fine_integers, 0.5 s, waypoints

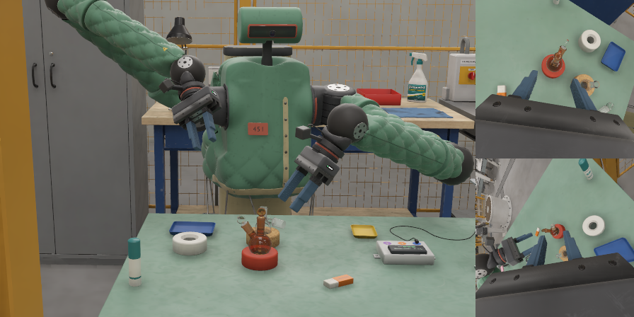R 736 -276 251, 73 12 -67, -37 -76 -54, 33. L 868 -99 142, 7 -60 -80, -99 -13 1, 66. Camera 2147 -404 549, -96 14 -23, 14 99 1
73560,-27596,25142,-24360,8140,-10024,3349,86807,-9946,14215,19751,-17297,6517,6581

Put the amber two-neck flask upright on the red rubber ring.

done
